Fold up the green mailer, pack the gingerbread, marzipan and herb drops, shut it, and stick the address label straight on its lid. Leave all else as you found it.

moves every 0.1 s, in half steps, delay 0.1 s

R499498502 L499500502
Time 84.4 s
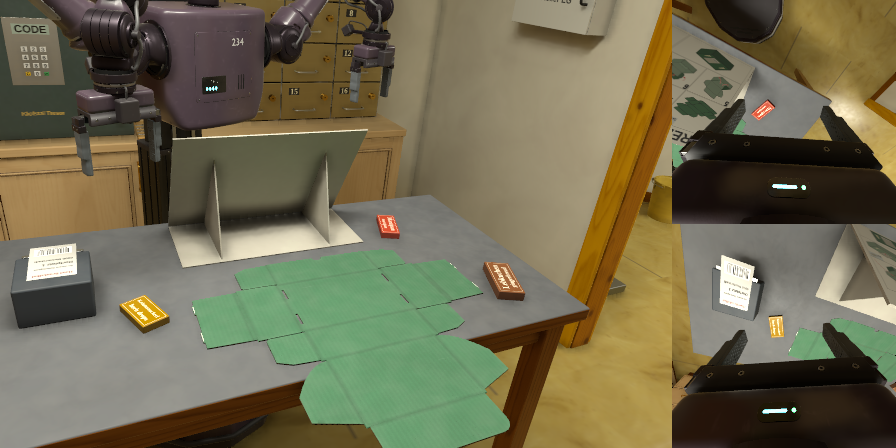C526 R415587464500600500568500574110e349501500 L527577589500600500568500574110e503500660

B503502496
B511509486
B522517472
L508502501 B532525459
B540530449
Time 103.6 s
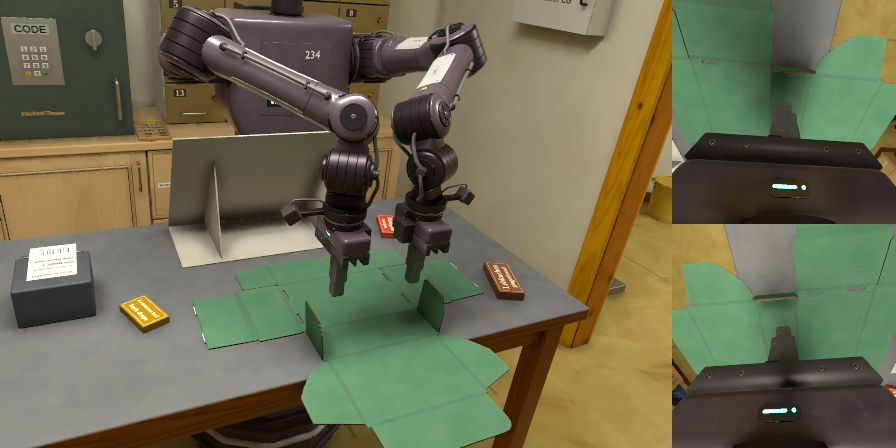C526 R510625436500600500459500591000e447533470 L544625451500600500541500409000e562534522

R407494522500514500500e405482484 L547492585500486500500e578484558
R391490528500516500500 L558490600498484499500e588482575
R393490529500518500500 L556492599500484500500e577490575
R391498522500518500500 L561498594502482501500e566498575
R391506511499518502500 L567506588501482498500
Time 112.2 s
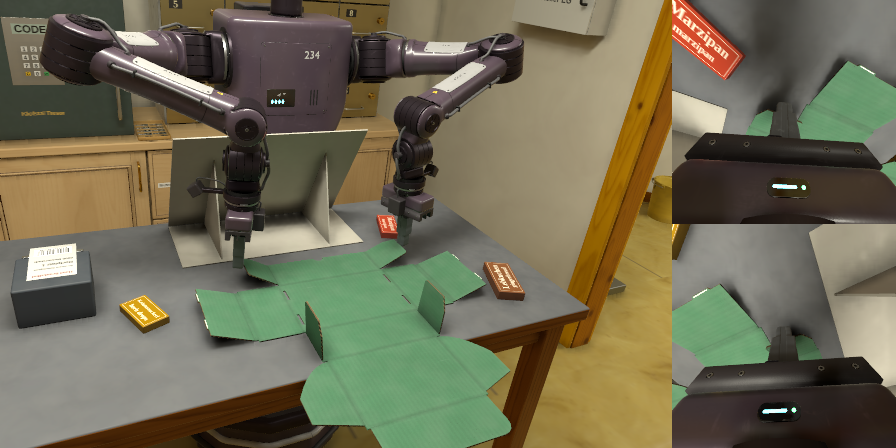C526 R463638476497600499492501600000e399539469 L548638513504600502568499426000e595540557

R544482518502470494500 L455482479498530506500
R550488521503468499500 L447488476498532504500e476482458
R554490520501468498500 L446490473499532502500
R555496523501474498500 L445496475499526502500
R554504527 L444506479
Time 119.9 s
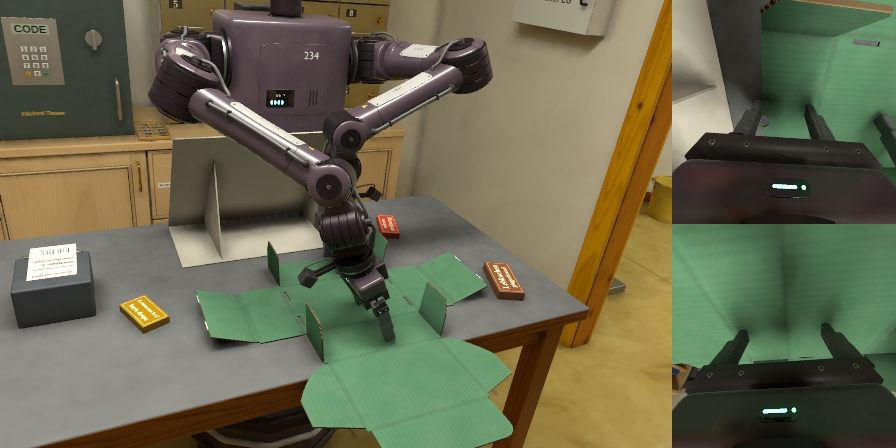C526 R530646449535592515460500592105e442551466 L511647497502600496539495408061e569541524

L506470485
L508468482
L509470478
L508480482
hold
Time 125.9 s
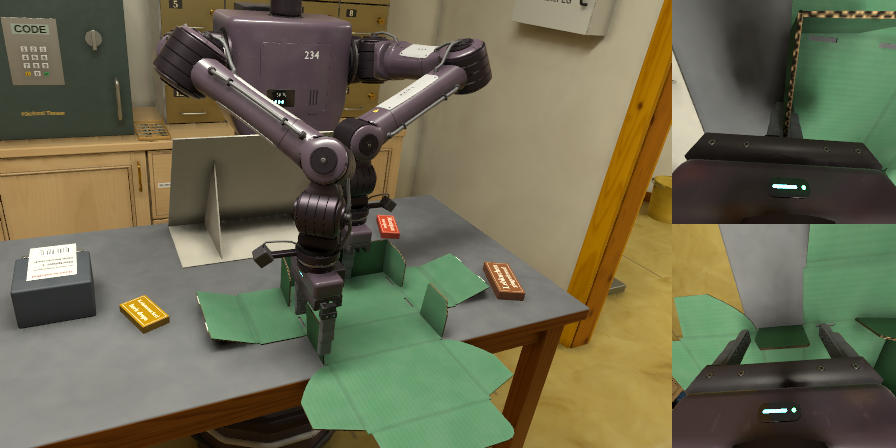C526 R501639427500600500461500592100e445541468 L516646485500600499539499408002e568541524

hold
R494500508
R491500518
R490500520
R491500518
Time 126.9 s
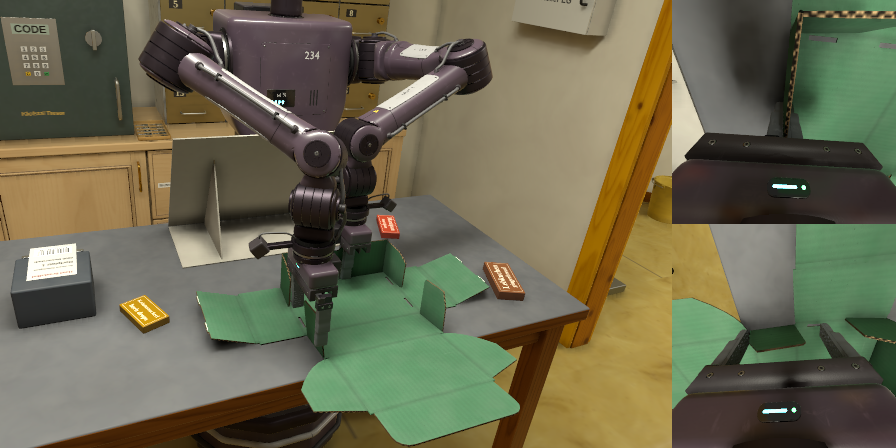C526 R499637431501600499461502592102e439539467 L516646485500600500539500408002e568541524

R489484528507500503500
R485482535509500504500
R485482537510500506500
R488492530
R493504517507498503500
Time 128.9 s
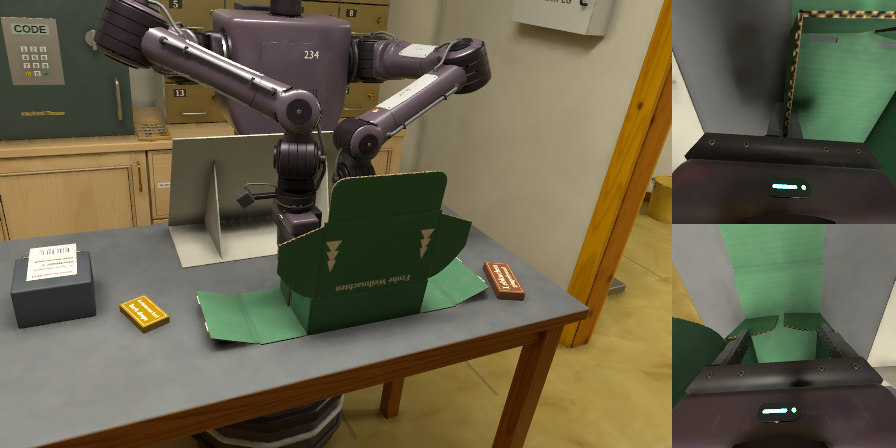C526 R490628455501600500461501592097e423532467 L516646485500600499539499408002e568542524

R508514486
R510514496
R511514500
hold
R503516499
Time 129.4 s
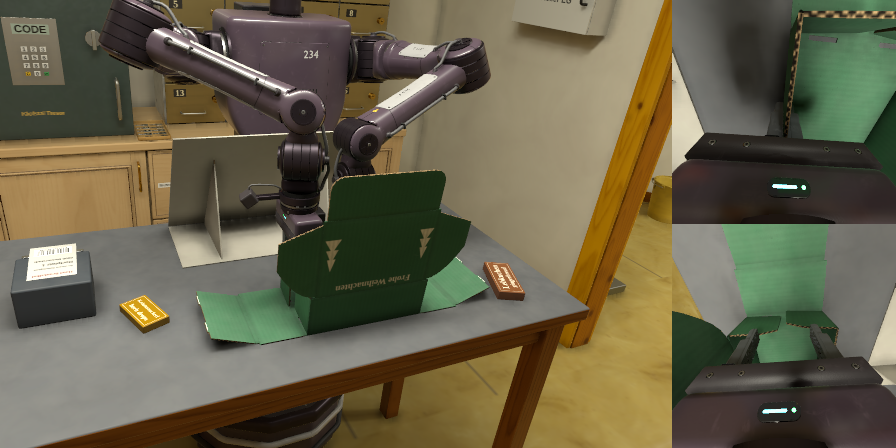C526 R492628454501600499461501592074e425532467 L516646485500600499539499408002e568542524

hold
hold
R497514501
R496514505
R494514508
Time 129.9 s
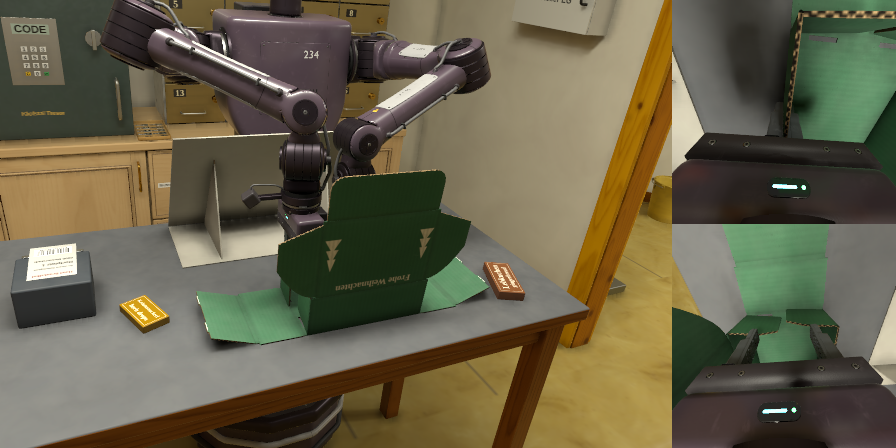C526 R493628454501600499461501592074e425532467 L516646485500600499539499408002e568542524

R493514512
hold
hold
hold
R496514505 L500514500502500501510
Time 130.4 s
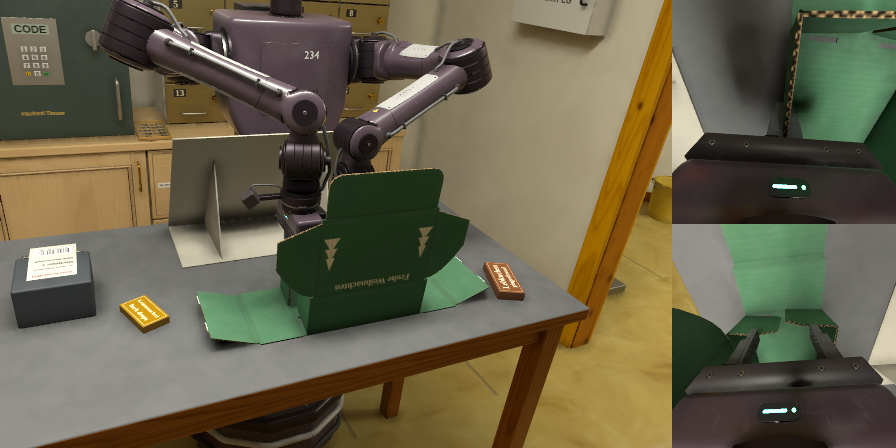C526 R492628455501600499461501592073e424532467 L516646485500600499539499408002e568541524

R500514500 L500502500502500501517
L500500500
hold
hold
hold
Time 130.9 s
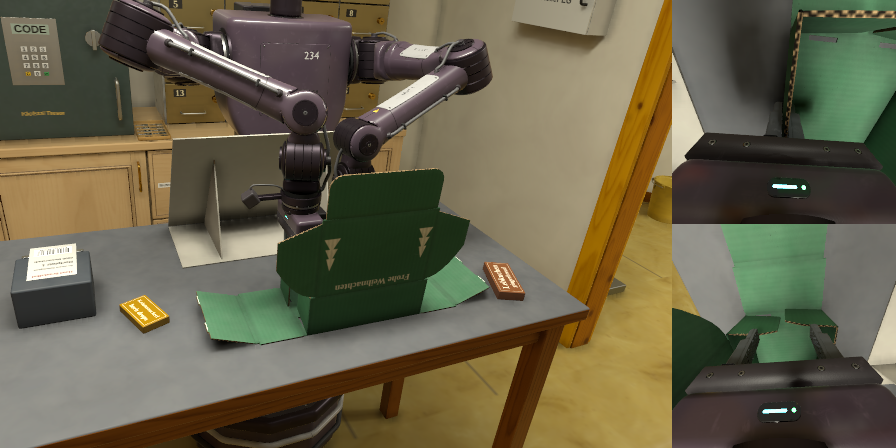C526 R492628454501600500461501592074e424532467 L516646485500600499539499408012e568542524

hold
L499490502e496486500
Re509502499 L499450502
L502406501500502500500
L516390504499510497500
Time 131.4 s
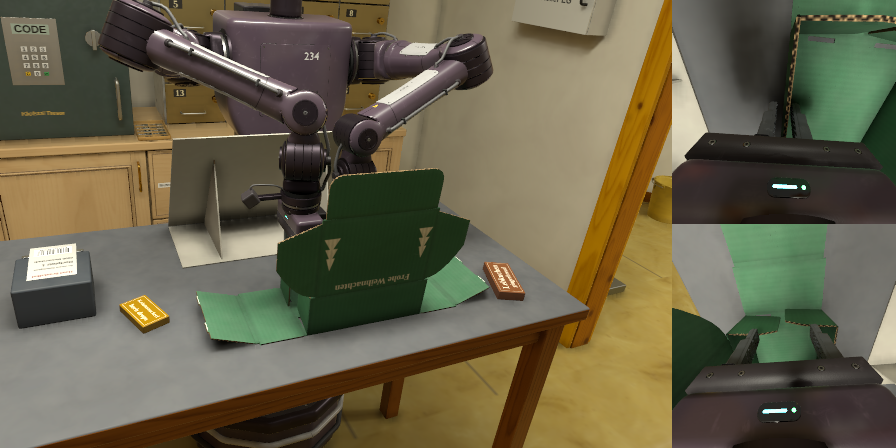C526 R493628454501600500461501592074e424531467 L516642485500600499539499408019e568537525

L532402511498522495500
L561438519495540491500
L585476524491556490500
L597494527490564487500e552478569
L600496526491566485500e551482575
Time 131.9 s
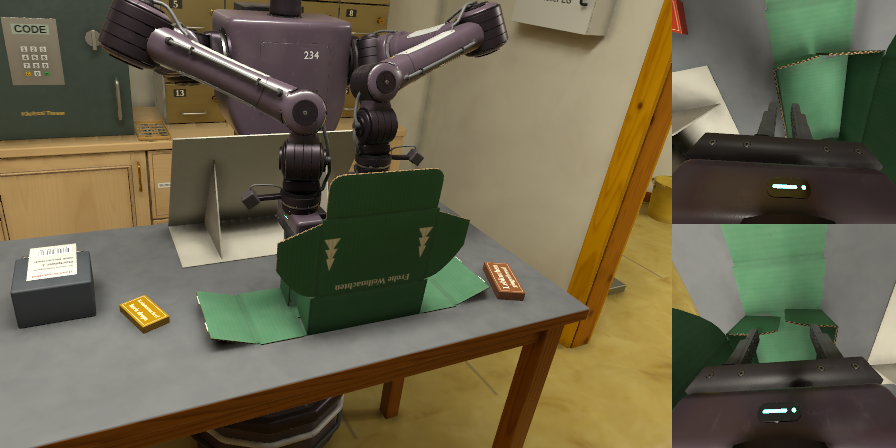C526 R492628455501600500461501592074e425531467 L529621489505600494511493401019e577524538

L596496525490566487500e553492582
L596500525490564487480e553500591
R498514499 L599506517489564485500e554524594
L605514509489564485500e556558595
L611522498490562483500e553582596
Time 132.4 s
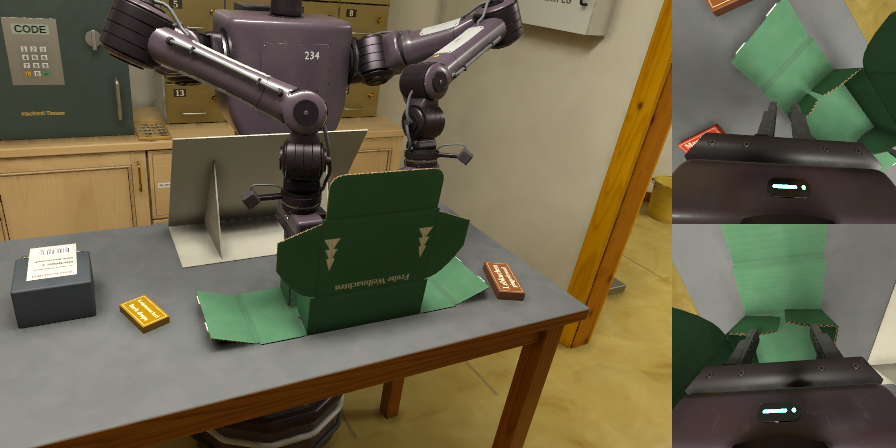C526 R493628455501600500461501592074e425531467 L556621495509597479450486415019e592524562

L612530492490558483500e539578590
L609536489488558482500e523568581
L600542487487554484500
L568568492489540495500
L531588493490526504500e504542517
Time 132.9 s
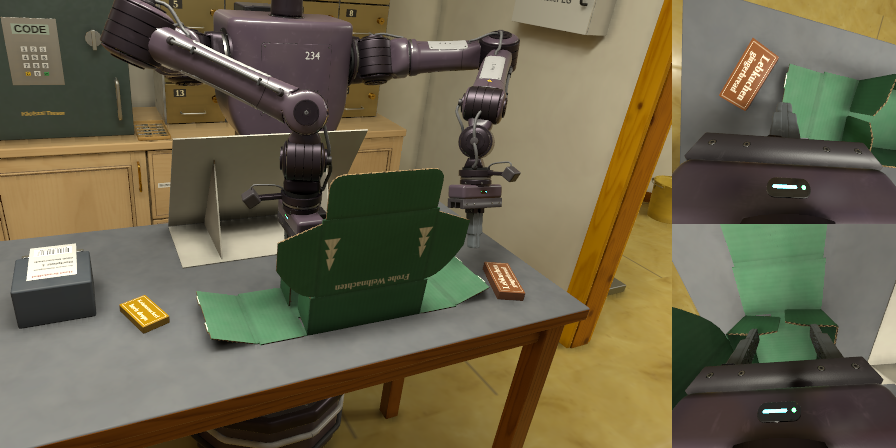C526 R493628455501600500461501592074e425531467 L586630494508593464411490455000e601542586

L501572492494512504500e503536493
L484540491e501516481
L483516493
L491504496
hold
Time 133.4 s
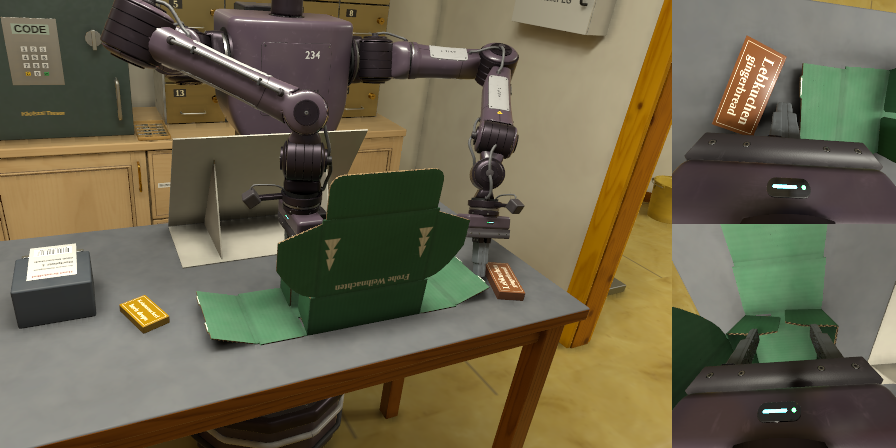C526 R493628455501600500461501592074e425531467 L589645492501592460407487466000e602549586

hold
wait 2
L496500498
L494500498
hold
hold
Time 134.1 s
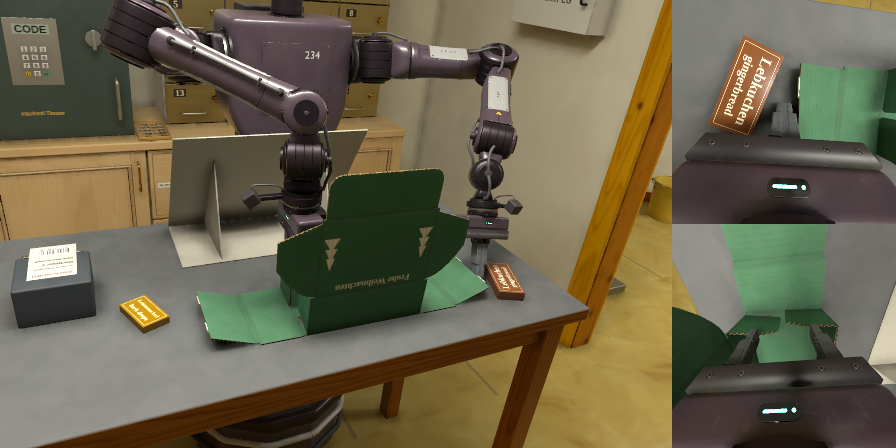C526 R493628455501600500461501592074e425531467 L588645492501592460407486466000e602549586

hold
L488496493495506511500
L475492487491510522500
L471484486489512528500
L469474487487514531510
L461468484487516531506
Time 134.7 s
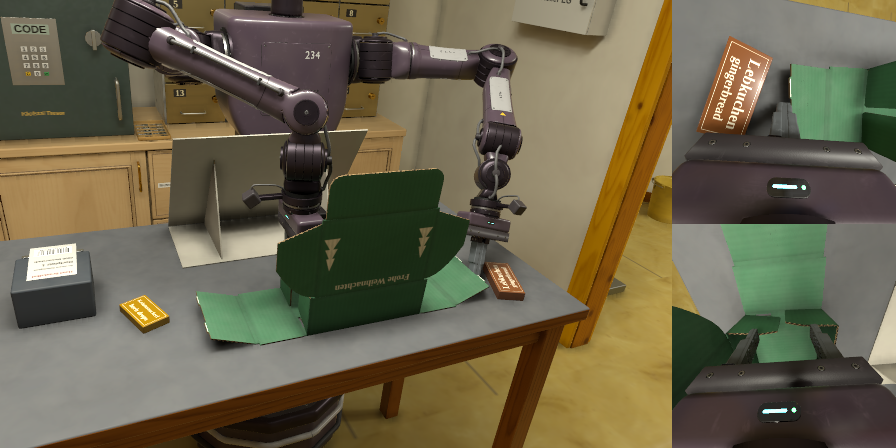C526 R493628454501600499461501592074e425531467 L585643490487588455408472473000e602550589

L457466482487516531517
L462470482489512528500
L468478484491510522522
L471478486495506513500
L474474485497502503540
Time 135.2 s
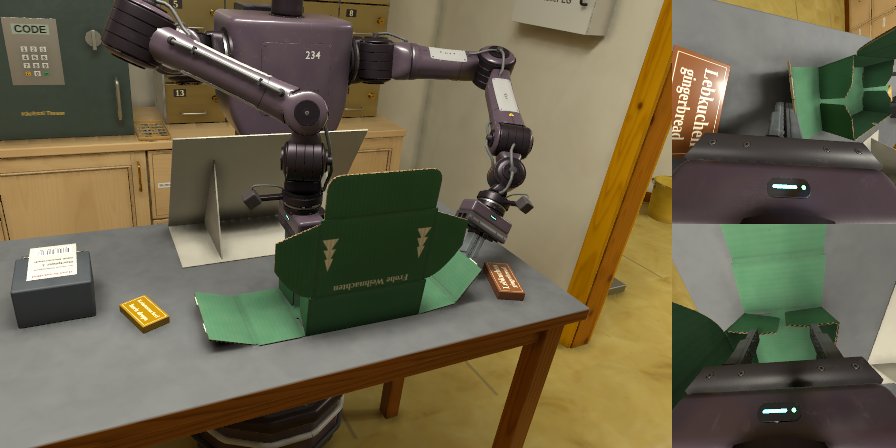C526 R493628454501600500461500592074e425531467 L576635486459576449417446488007e601551591

L475466487502498494500
L474460489505494487533
L467454486507492483500
L456454482508492482515e500470468
L443462476508494482500
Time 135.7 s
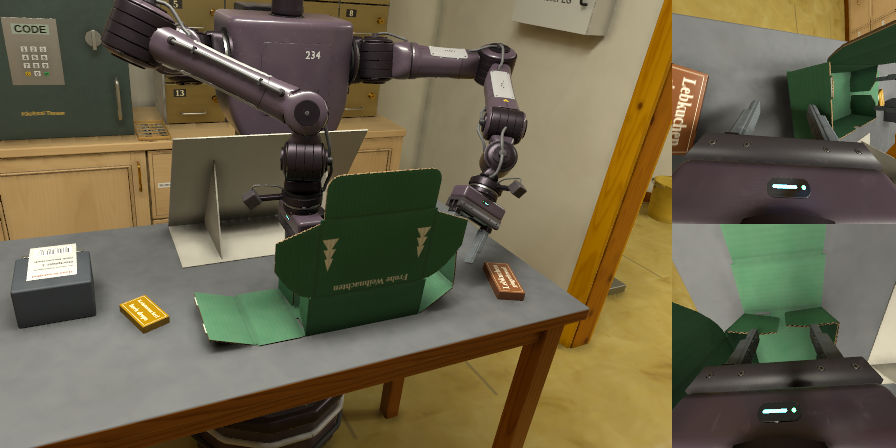C526 R493628454501600500460500592074e425531467 L569626482464579450414451485069e601549589

L433472472507494483500
L429498473505496489500
L431520474
L440528477
L451524482500500500474
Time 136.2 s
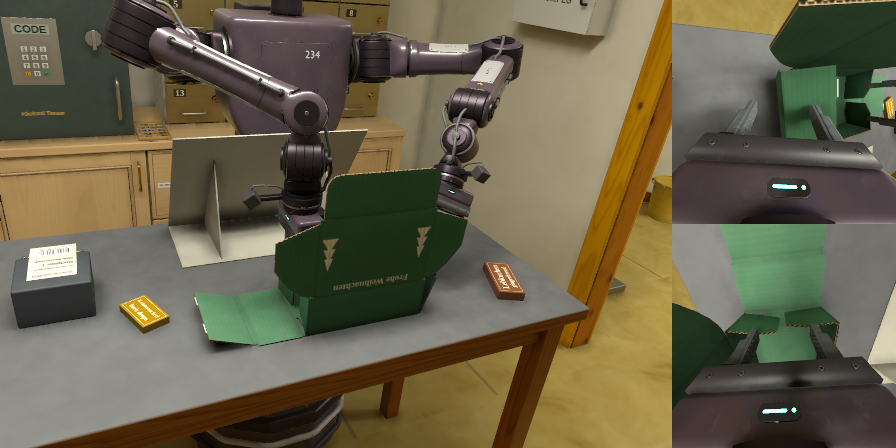C526 R493628454501600500460500592074e425531467 L552622475476584452410462479076e600543573

L459518485e488500456
L462514487
L478508491
L493502497
hold
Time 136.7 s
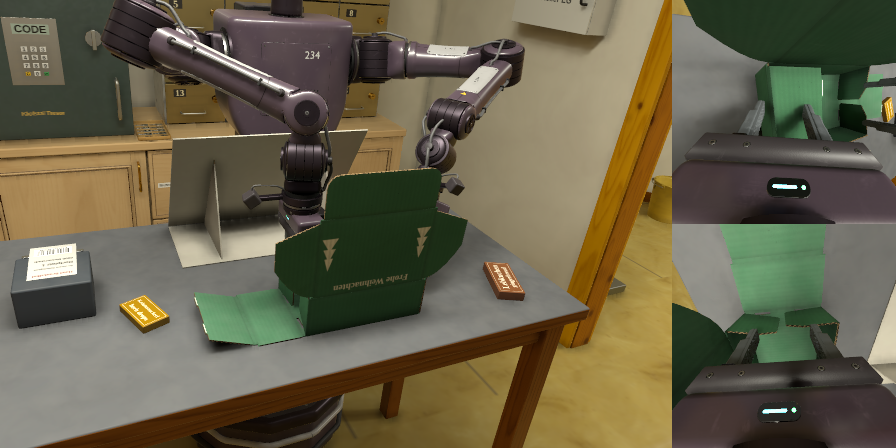C526 R493628454501600500460500592074e425531467 L542626471476584452410462479050e598544563

L500502500
hold
hold
hold
L498516504508494486500
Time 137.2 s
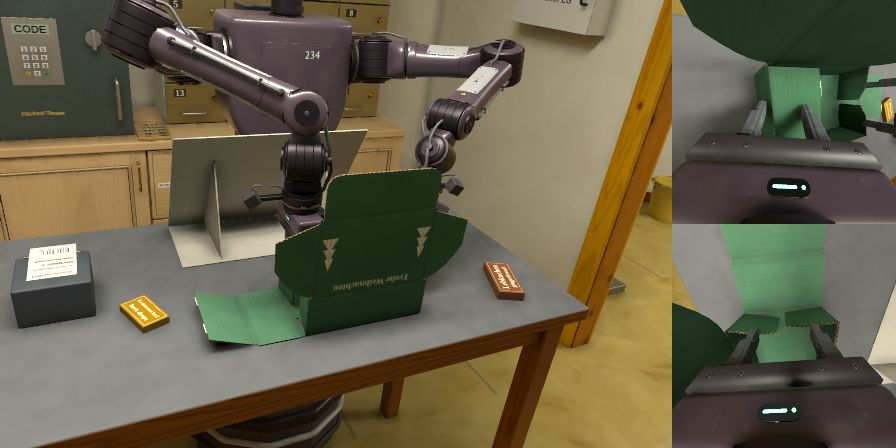C526 R493628454501600500460500592074e425531467 L542626470476584452410462479050e598544563

L498530506513488473500
L495536507513486469500
L498536506514486467488
L501536507514486467500
L502532505512488470486
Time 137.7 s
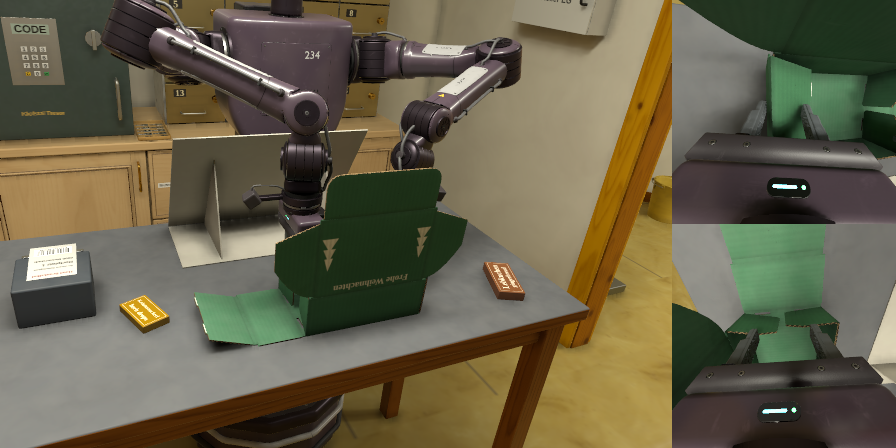C526 R493628454501600500461500592074e425531467 L542633472499591459407484467050e591542549

L507528505508492480500e463498452
L507524505503498493490
L509516504501500498490
L507510505500500500490
L508508506502500501473
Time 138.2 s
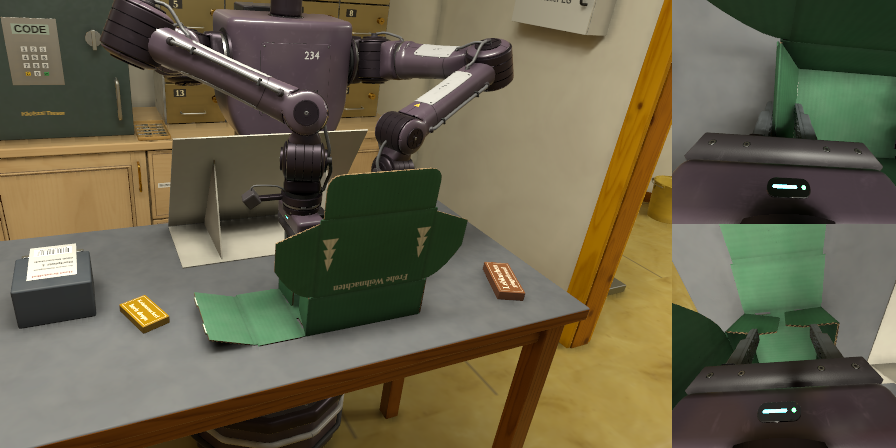C526 R493628454501600500461500592074e425531467 L543639473515592465408500461027e584542539

L507504505
L501502503
L501502503
L501504503
L501506503
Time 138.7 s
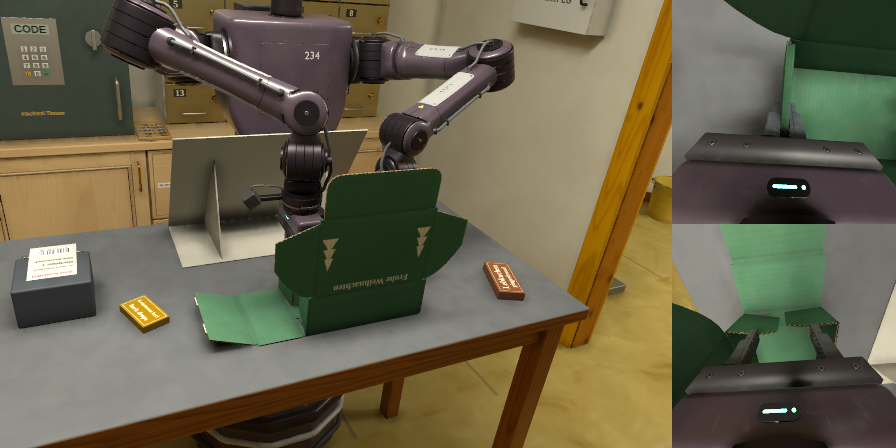C526 R493628454501600500461500592074e425531467 L545640474515592465408500460008e585542540

L501508503
L502510501
hold
hold
hold
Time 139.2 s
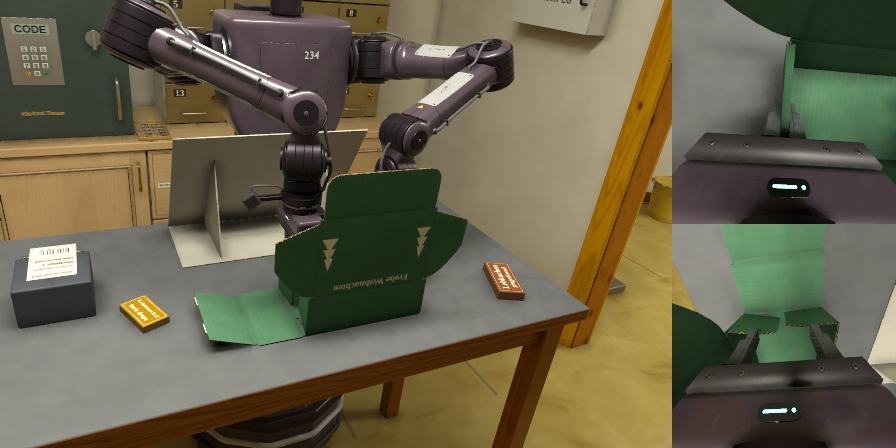C526 R493628454501600500461500592073e425531467 L545640474515592465408500460008e585542540

hold
R496490500 L500510500
R491470501499496502460 L498510499
R472466499492472499460 L496510498
R445476501485448500460
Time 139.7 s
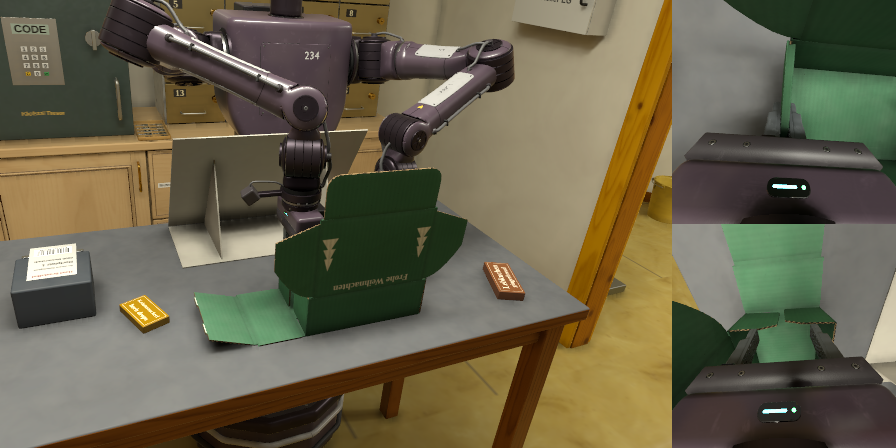C526 R492625454500600500459500591074e424530467 L545640474515592465408500460008e585542540

R434482498482436501500
R434484497482434501460e429478520
R436488493483434499460e423484524
R436492488482436501466e418496527
R435504475481436503500e417520524
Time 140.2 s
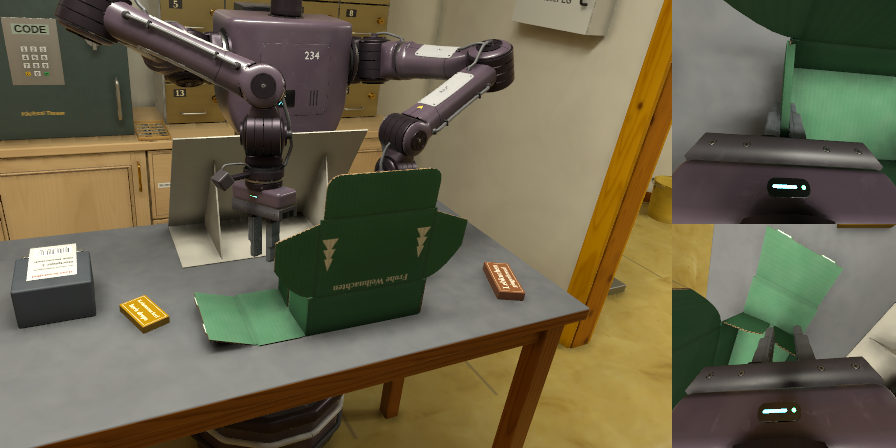C526 R476620453505599485416512553020e404524472 L545640474515592465408500460008e585542540

R436514461481434505500e413550522
R435524447481434505500e414570525
R434530440480436507500e417568533
R436534439478436506500e427562539
R443544444480438502500e437554543
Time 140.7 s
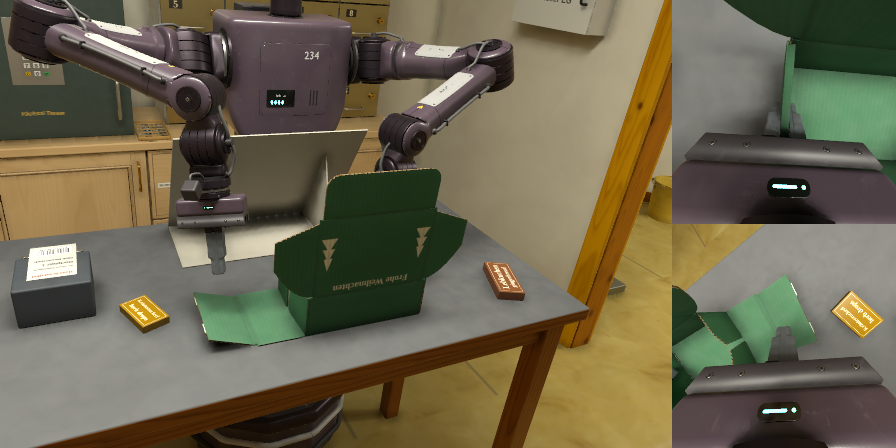C526 R458625442515595474401513493000e380537480 L545640473515592465408500461008e585542540

R462570461486452496500e460552529
R482592480495470491500e482546512
R502574496499486493500
R515540506
R517516507
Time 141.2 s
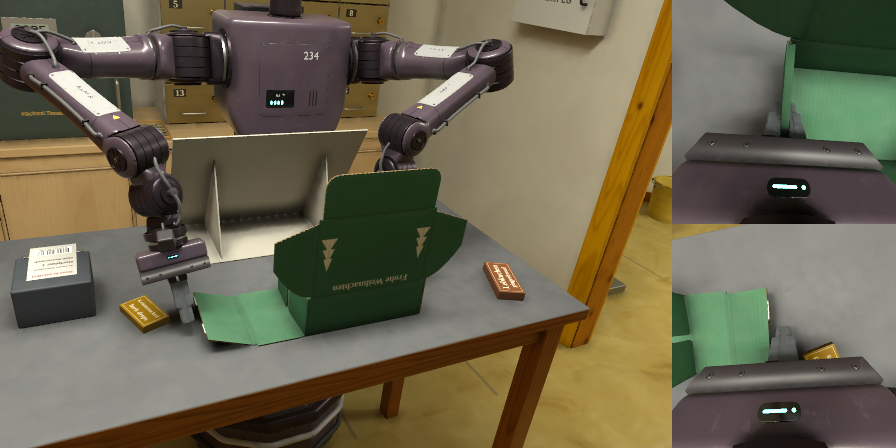C526 R449643432528592472411514456000e371549486 L545640473515592465408500461008e585542540

hold
hold
hold
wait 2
R503498503
hold
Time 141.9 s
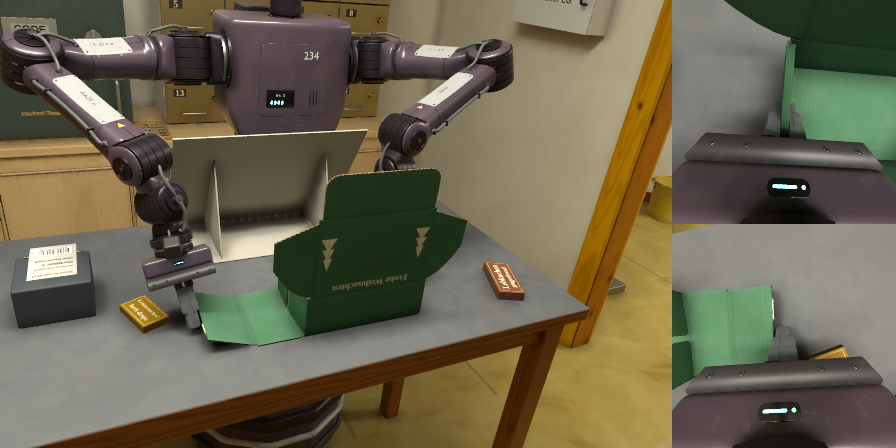C526 R451645433528592472411514456000e372549485 L545640473515592465408500461008e585542540

hold
hold
R508496501505494489500
R516492502509490478500
R521482507511488472500
R528474511513486469510
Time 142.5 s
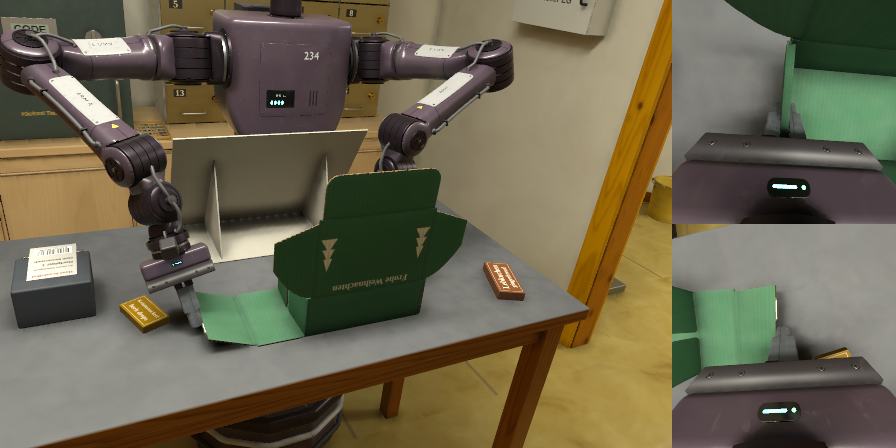C526 R452644433536590476414522454000e370550487 L545640473515592465408500460008e585542540

R537468515513484469506
R541466515513484469517
R538472513511488472500
R534478512509490478531
R530478510505494487500
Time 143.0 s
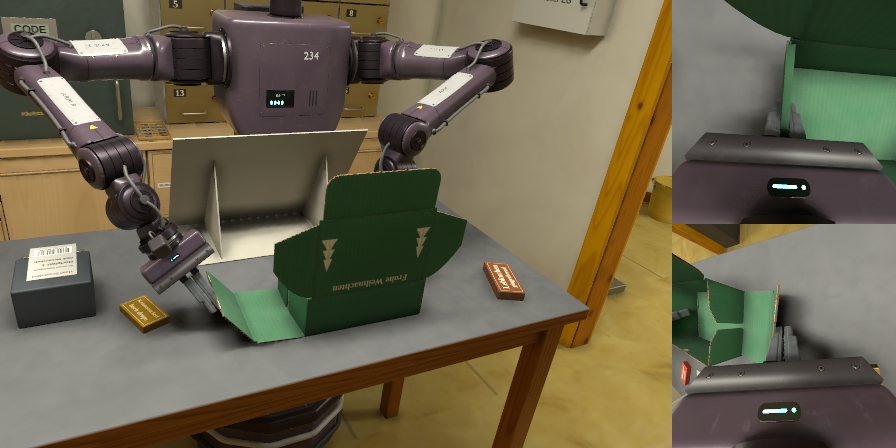C526 R461637436563578493431551448004e367551490 L545640473515592465408500460008e585542540

R527474507502498496540
R524466510498502506533
R526460511495506513540
R533454514492508518500
R543454518492508520518
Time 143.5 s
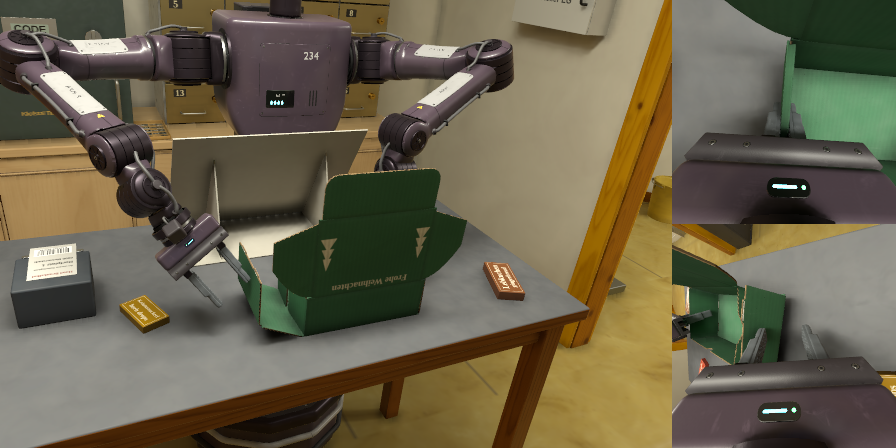C526 R468628438564577493432552448058e368550489 L545640473515592465408500461008e585542540

R555462525492508518500e541470463
R564474529494506515500e551468456
R568498530496502509500
R569520531
R558528528
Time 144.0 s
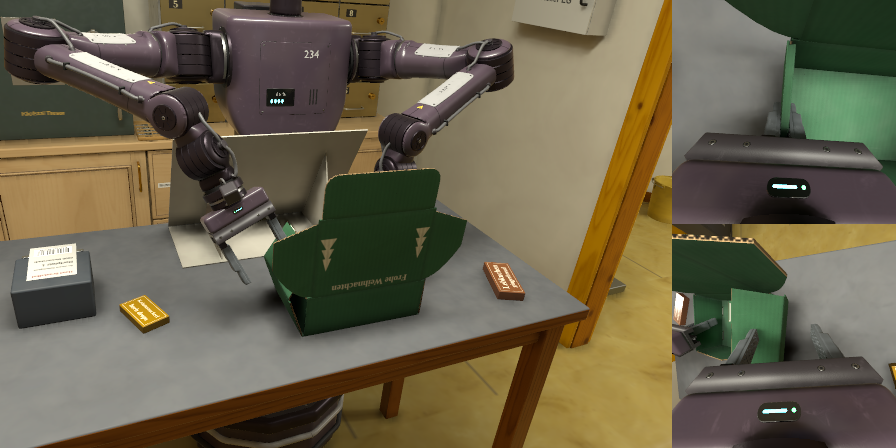C526 R483621445552584485423539450076e379544480 L545640473515592465408500461008e585542539

R545524521500500500474
R538518518
R534512516
R523506512
hold
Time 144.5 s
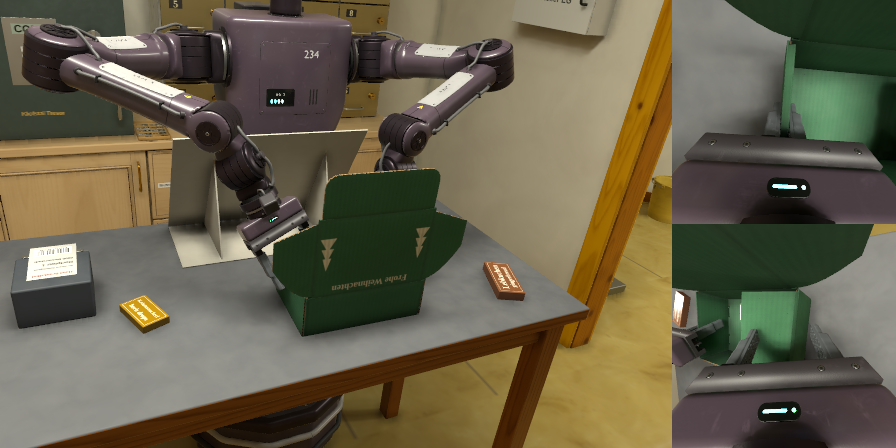C526 R496626450552584485423539450067e390545473 L545640473515592465408500461008e585542540

hold
hold
hold
hold
R500514504494506515500e537486485
R499528508489512528500
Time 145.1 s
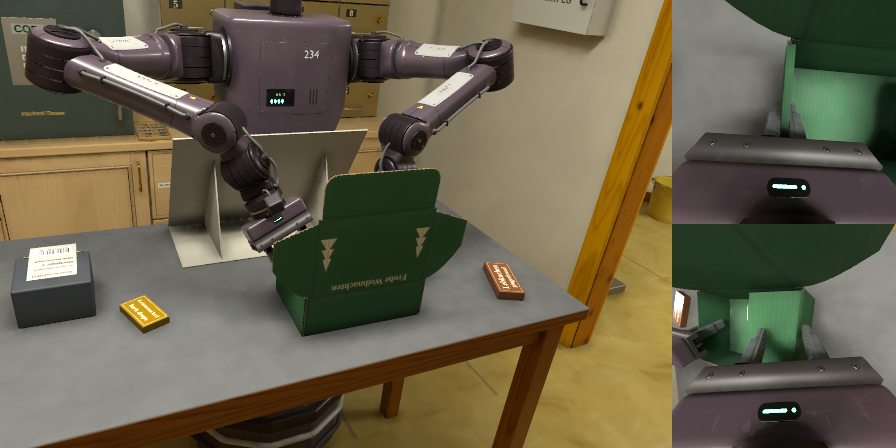C526 R496626451552584485423538450051e390545472 L545640473515592465408500461008e585542540

R499536508487512531500
R499540508487512531488
R496538505486514533500
R493534501487514531490
R492528499492508518500
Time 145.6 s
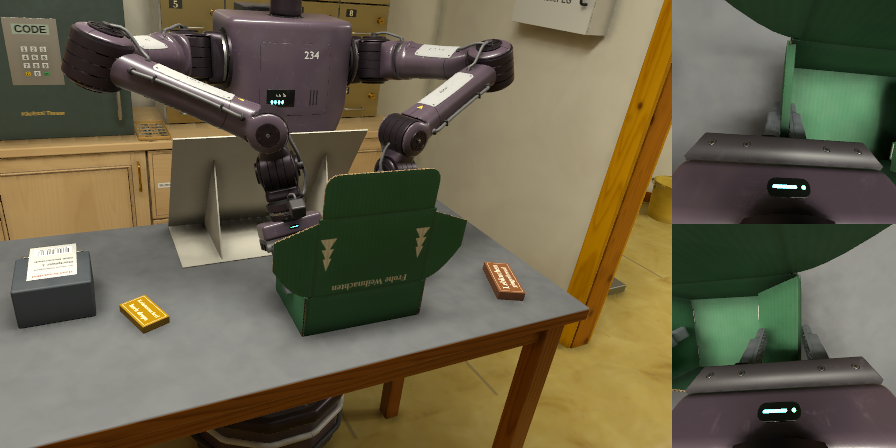C526 R496635452524592470410510457050e412541466 L545640473515592465408500461008e585542540

R496524500498502506460
R492520499
R490508498
R491500496
R494500498
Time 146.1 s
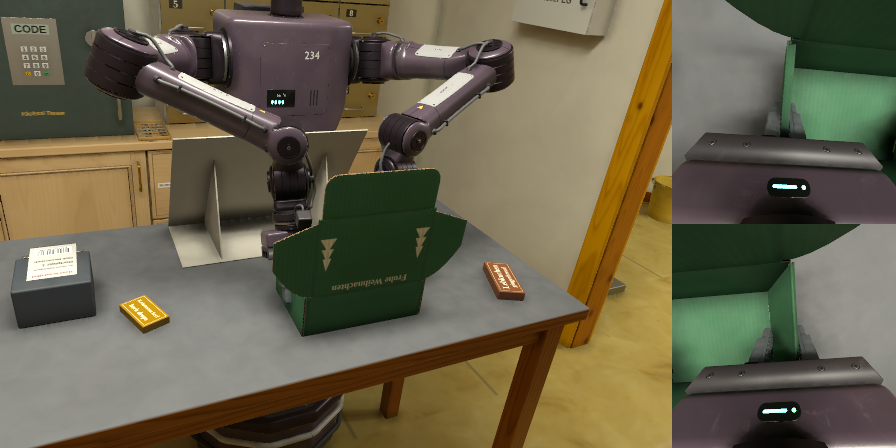C526 R494641451515593466408500460028e418543465 L545640473515592465408500461008e585542539

R502498501
R503500503
hold
R503502503
R504504502
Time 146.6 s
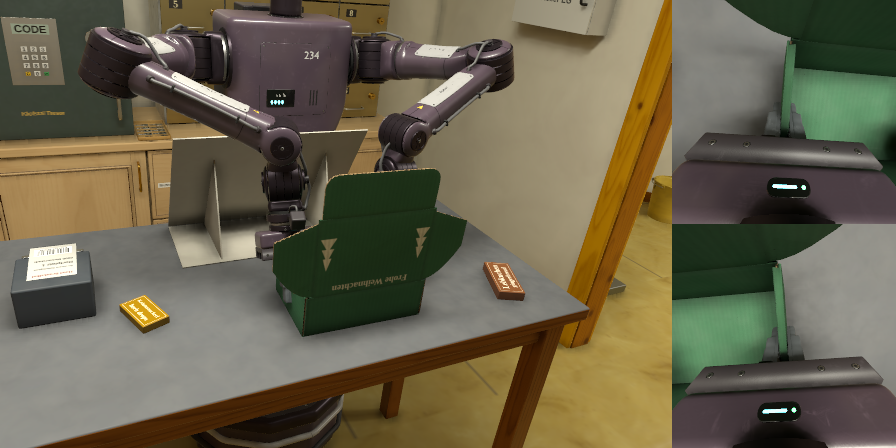C526 R491641450515593466408500461009e416543465 L545640473515592465408500461008e585542540

R504506502
hold
hold
hold
R508504497 L502504494
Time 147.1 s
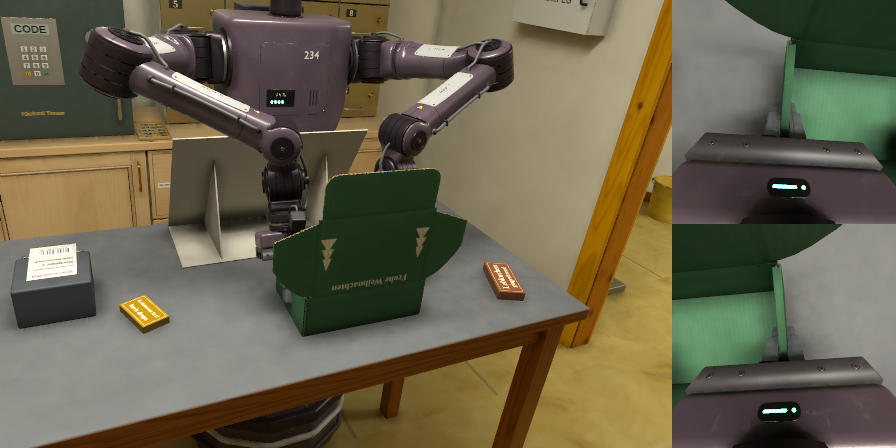C526 R491641450514593465408500461009e416543465 L545640473515592465408500461008e585542540

R511502489e509498499 L505502487
R516500476e509498499 L511500474
R519500465e513498499 L513500464
R521500459 L516500457
R520500456 L517500455
